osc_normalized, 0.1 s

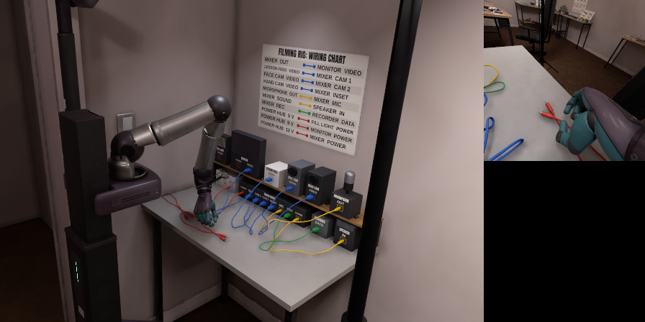R 357 -140 44, 21 -35 -91, -85 -52 0, 6, tips 17 32 106, 18 62 108, 6 43 74, -10 40 66, -21 39 59. Base. Camera -597 -1245 858, 66 67 -34, 72 -69 5

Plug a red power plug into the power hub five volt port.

[0.008, -0.013, -0.005, 0.000, 0.000, 0.000, 0.88, 0.000, 0.000, 0.000, 0.001, 0.011, 0.001, 0.000, 0.000, 0.000, 0.000, 0.000, 0.000, 0.000, 0.000, 0.000, 0.000, 0.000, 0.000]
